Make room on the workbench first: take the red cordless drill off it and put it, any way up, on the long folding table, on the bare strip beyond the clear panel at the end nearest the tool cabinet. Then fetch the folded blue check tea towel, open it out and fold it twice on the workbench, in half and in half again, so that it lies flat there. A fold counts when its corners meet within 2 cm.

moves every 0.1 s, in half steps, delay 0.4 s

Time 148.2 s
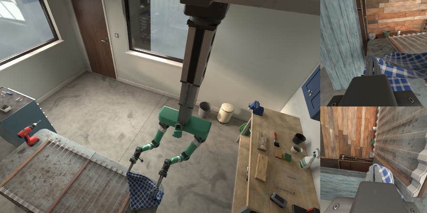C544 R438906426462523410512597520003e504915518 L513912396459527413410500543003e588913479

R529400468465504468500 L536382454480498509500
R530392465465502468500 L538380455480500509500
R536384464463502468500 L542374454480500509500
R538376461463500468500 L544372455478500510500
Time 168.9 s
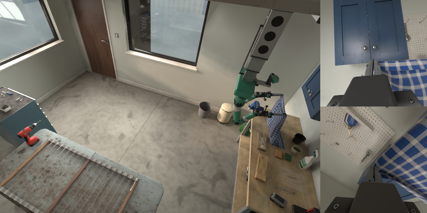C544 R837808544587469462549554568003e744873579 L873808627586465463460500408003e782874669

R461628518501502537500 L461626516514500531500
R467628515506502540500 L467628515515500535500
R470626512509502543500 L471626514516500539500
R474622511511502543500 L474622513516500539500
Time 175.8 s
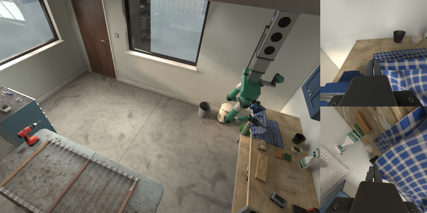C544 R835877553586539468499565576003e724871583 L866877638586540468465500406003e759870683

hold
hold
hold
R500496494505502497500 L502496493499500498500
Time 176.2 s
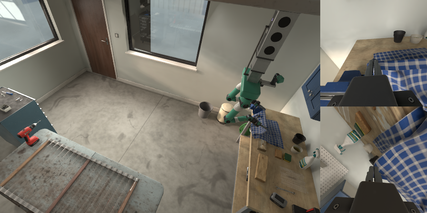C544 R834878554586539468498565576003e723871583 L865877639586540468465500406003e759870683

R501494489513506493500 L505494486
R503490481520510489500 L507490480499502496500
R504486476525512485500 L509488473498502494500
R505486472529514484500 L511486470498502492500
R505484472529516484500 L510484468496502493500
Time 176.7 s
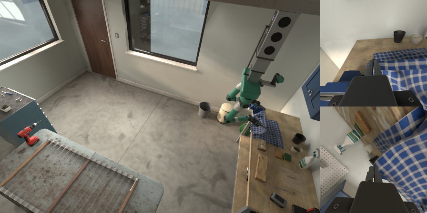C544 R834877553587539468500563577003e723871583 L865877638586540468465500406003e760870683

R507484471531516484500 L510486468497502495500
R507484471529516484500 L510484468497502495500
R508488469531516484500 L514488467498502494500
R516494467529514486500 L520494466
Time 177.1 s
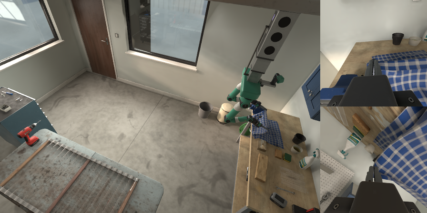C544 R835875549587536467511551586003e725872585 L867875634587537467464500407003e763871684

R534510464530514488500 L538510463
R554526461530512494500 L554526461501500504500
R569542462525510500500 L567542464502500508500
R576550466522506505500 L572550467505498511500
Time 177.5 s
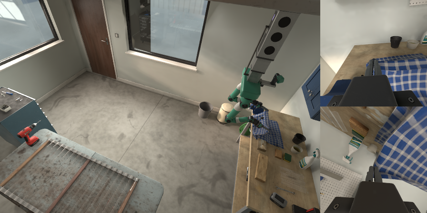C544 R836873545587535466521536591003e728872586 L869873629588534466464500407003e767872683

R567548472516504506500 L564548475505498511500
R555540480512502507500 L551540481504498509500
R534524487 L530526488
L515514494501500504500
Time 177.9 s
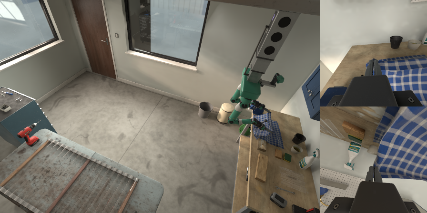C544 R845877539586537466528521594003e737874583 L877877623587536466463500407003e775874678

L504504499
hold
hold
hold
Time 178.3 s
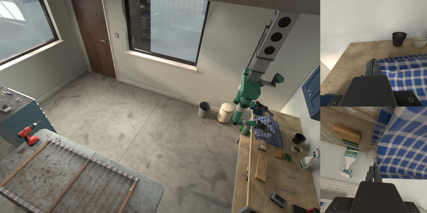C544 R853883535585542468529515595003e747875579 L885884620586540468464500407003e783875672

hold
hold
R498500501 L498500501
hold
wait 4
